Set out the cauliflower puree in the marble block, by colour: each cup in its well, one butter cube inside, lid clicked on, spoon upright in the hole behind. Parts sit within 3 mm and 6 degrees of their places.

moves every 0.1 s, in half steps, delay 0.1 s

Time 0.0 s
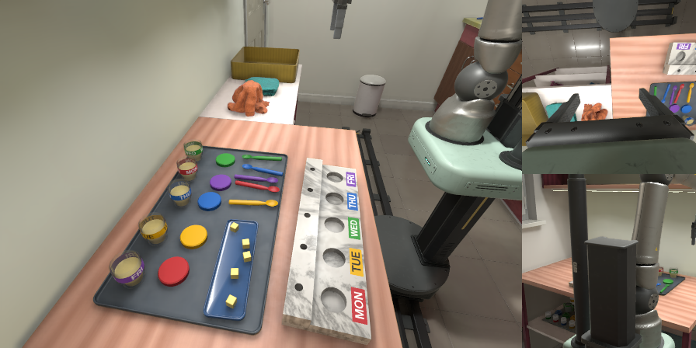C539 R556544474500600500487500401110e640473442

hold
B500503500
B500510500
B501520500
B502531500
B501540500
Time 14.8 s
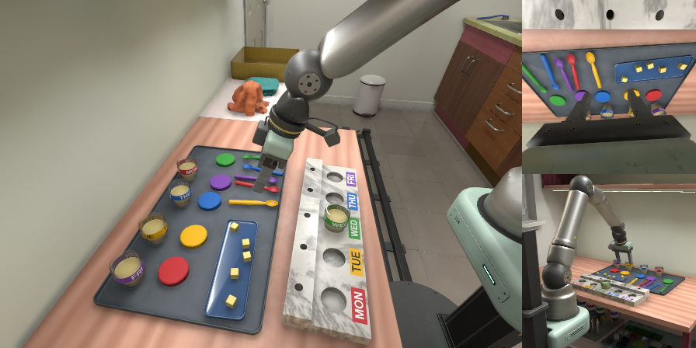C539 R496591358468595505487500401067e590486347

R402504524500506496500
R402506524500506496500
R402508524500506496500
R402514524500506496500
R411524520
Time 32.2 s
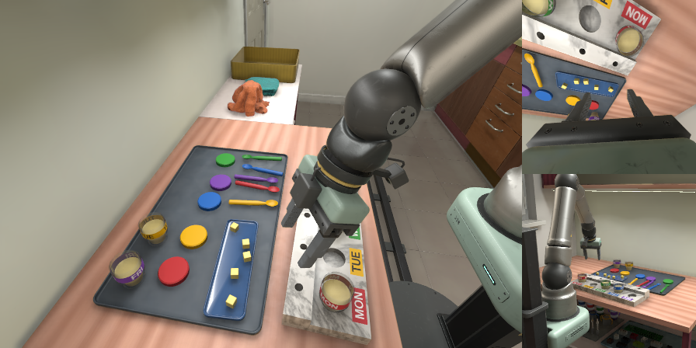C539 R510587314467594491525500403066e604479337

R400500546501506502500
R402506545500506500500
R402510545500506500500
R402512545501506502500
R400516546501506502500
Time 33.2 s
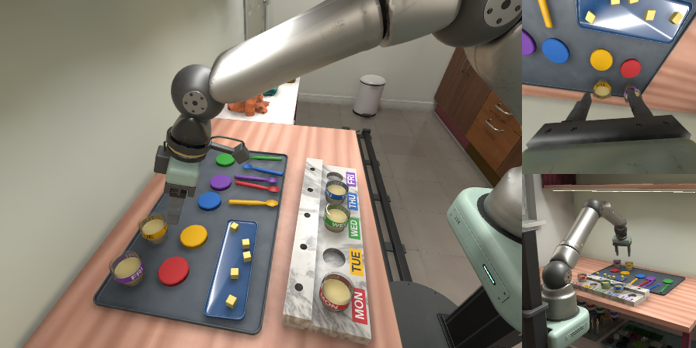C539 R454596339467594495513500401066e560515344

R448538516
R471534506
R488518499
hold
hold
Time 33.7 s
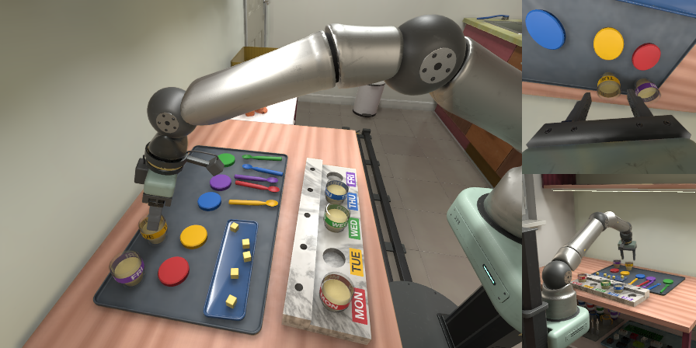C539 R446603341466594495513500401066e554526345

hold
R493512499
R487526498
R485534497
R486536499
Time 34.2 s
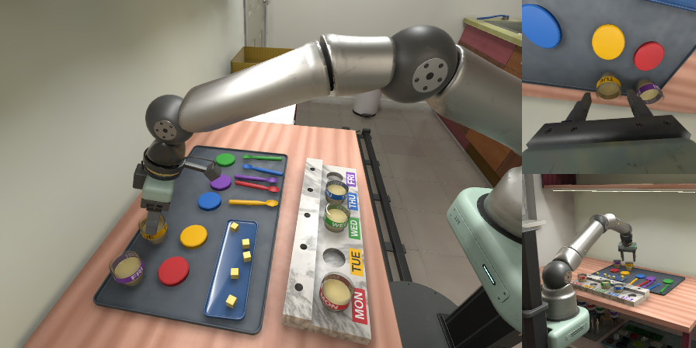C539 R444607341466594495513500401066e552531345

R488534499
R490528498
R493516499
R496508500
R499504498
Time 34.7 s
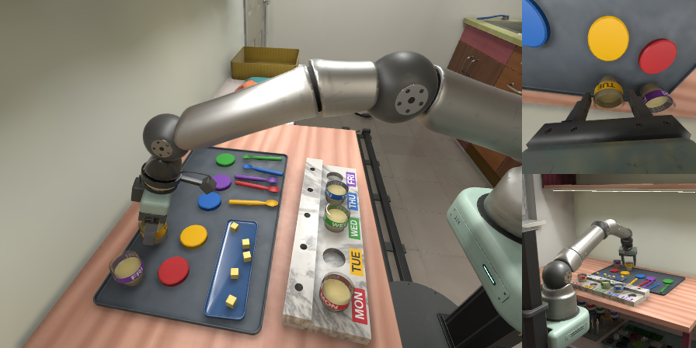C539 R441613341466594495513500401066e549537345

hold
hold
R501500502500502500482
hold
R500500500500500500500
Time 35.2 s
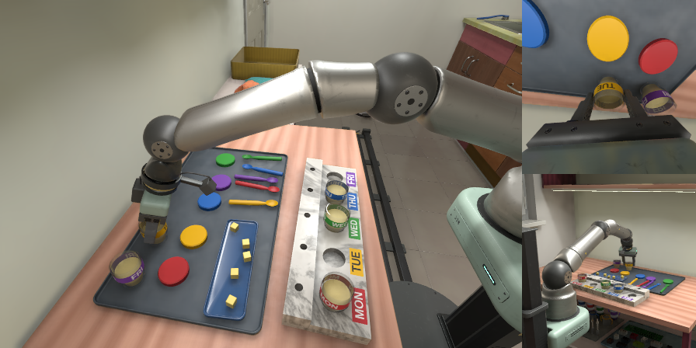C539 R441614341466594496513500401052e549537345

hold
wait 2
R502482499
R506462499
R525446496
R548444493
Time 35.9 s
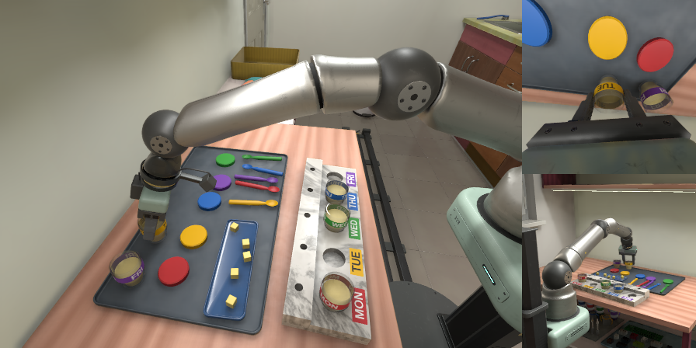C539 R442610341466594496513500401052e550535344

R575452488
R594466485
R602476483
R602484483
R604490483
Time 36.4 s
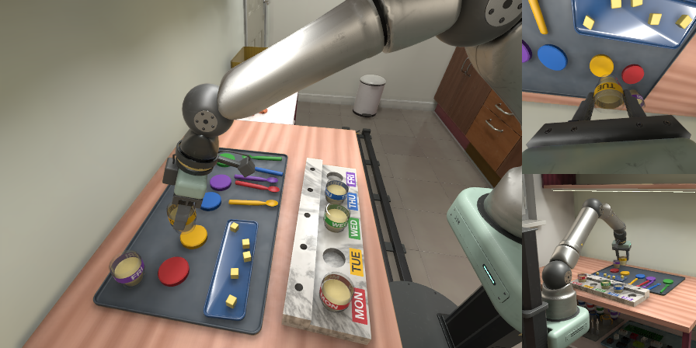C539 R466598337465594496513500401052e570503343

R604494483
R604494483
R604496483
R604496483
R604496483
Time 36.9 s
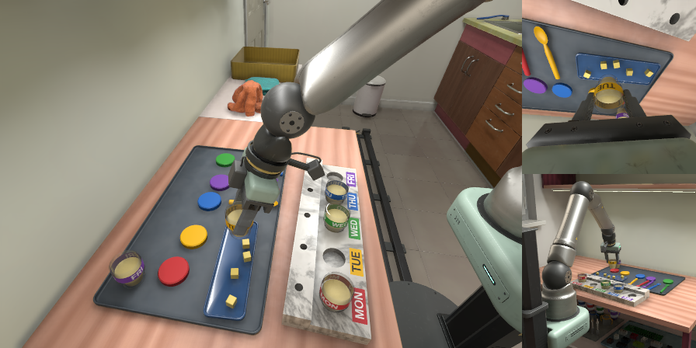C539 R492597333465594496513500401052e585489341

R604496483
R604496483
R603502484
R598508485
R586518487
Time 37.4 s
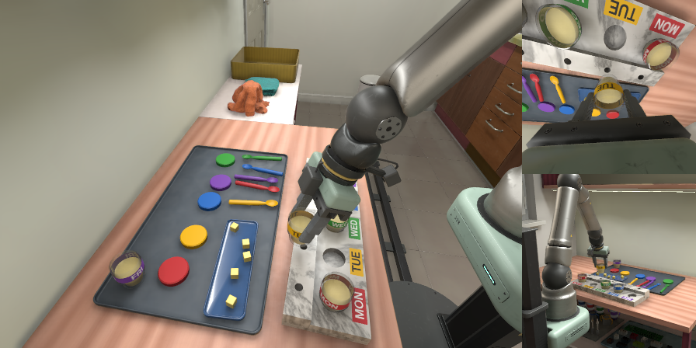C539 R523597328465594496513500401052e609477339

R569528489
R539532493
R514530497
R502520499
R500506500
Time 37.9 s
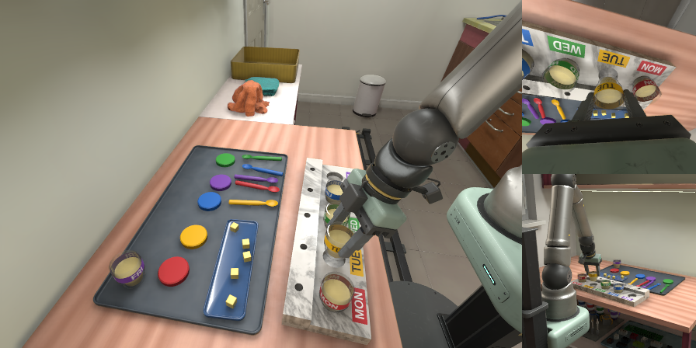C539 R536604326466594496513500401052e609477338

hold
hold
R500506500
R500514500
R500518500
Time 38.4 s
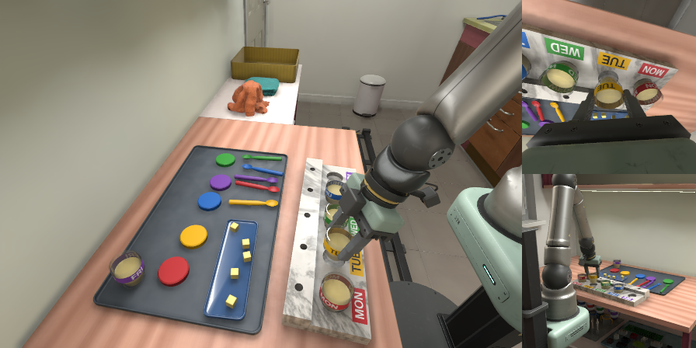C539 R536606326466594496513500401052e609477337

R500518500
R500516500
R500514500
R500508500
R500504500
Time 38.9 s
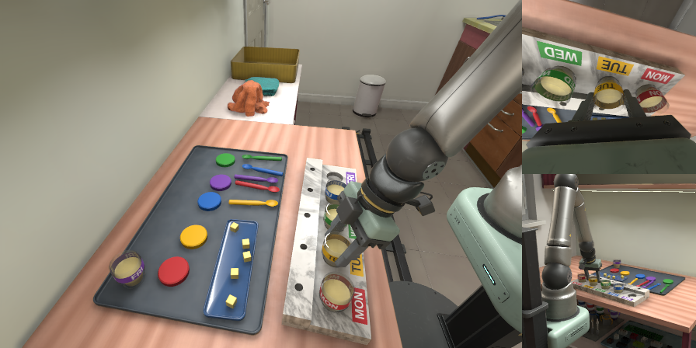C539 R536611326466594496513500401052e604479336

R500502500
hold
hold
R500500500500500500515
hold
hold
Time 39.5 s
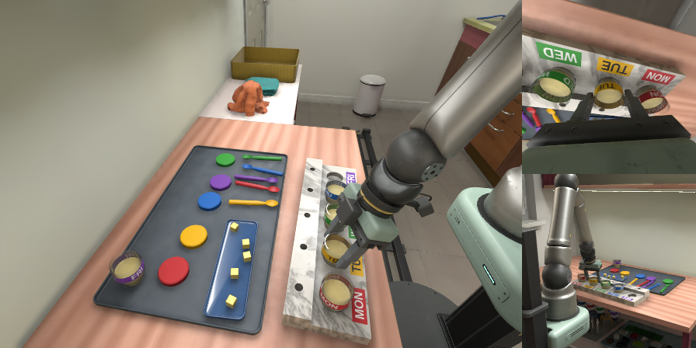C539 R536611326466594496513500401067e604479336

hold
R500490500
R500474500
R493456499
R477442499
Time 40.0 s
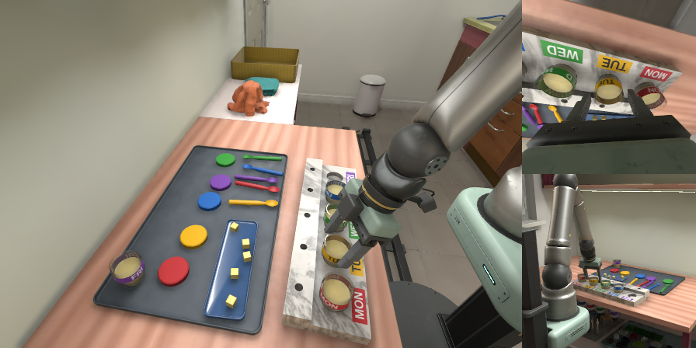C539 R536607326466594496513500401067e606478337

R453442497
R428452493
R409466491499500503500
R401478491
R399488492499500503500
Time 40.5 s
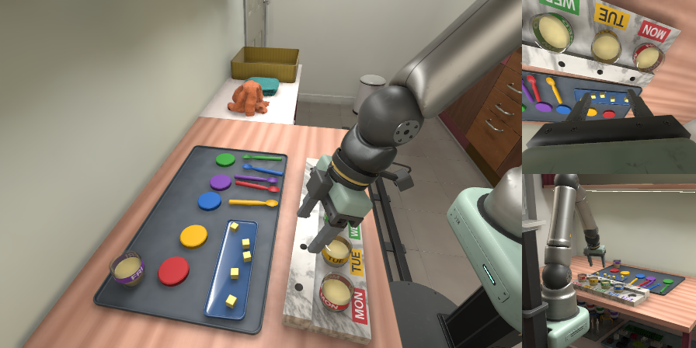C539 R518594324465594495513500401067e606478338

R396496491500500504500
R396502491
R396506491499500503500
R396506491499500503500
R397506493500500504500
